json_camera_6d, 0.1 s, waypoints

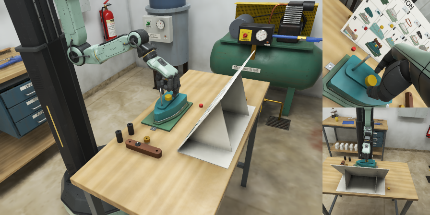R 30 -67 1048, 4 88 48, 87 21 -45, 25, tips 19 26 149, 19 86 150, 8 52 89, -14 48 79. Base. Camera 1433, -7 -84 -54
{"arm": {"position": [0.030, -0.067, 1.048], "rotation": [0.495, -0.433, 0.754, 0.868, 0.209, -0.450], "gripper": 0.025, "thumb": [0.019, 0.026, 0.149], "index": [0.019, 0.086, 0.150], "middle": [0.008, 0.052, 0.089], "ring": [-0.014, 0.048, 0.079]}, "base": [0.000, 0.000, 0.000]}

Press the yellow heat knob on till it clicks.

{"arm": {"position": [0.030, -0.071, 1.045], "rotation": [0.495, -0.425, 0.758, 0.868, 0.210, -0.449], "gripper": 0.015, "thumb": [0.019, 0.034, 0.149], "index": [0.020, 0.077, 0.150], "middle": [0.007, 0.052, 0.089], "ring": [-0.014, 0.048, 0.080]}, "base": [-0.001, 0.000, 0.000]}
